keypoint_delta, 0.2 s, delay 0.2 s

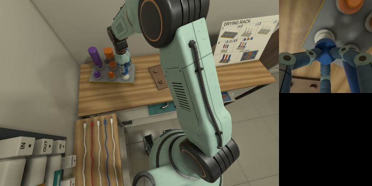R -98 591 461, 0 100 -1, 3 1 100, 16, tips 0 -16 146, 14 8 146, -13 8 146. Base. Head -14 64. Camera 1507, 0 90 44, 100 0 0

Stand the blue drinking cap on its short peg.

R501525497500501514499501484t500514493i481489488m518490489 B500500500
